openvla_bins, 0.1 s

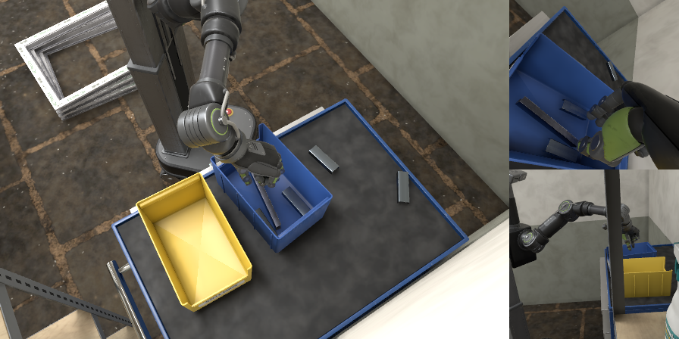R 9 16 841, -4 65 76, 96 -19 21, 28, tips 16 28 113, 24 72 114, 6 73 114, -11 39 66, -24 37 61. Camera 908, -1 -44 -90

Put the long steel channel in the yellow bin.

131 129 135 129 124 124 85 128 128 128 128 128 128 128 128 128 128 128 128 128 128 128
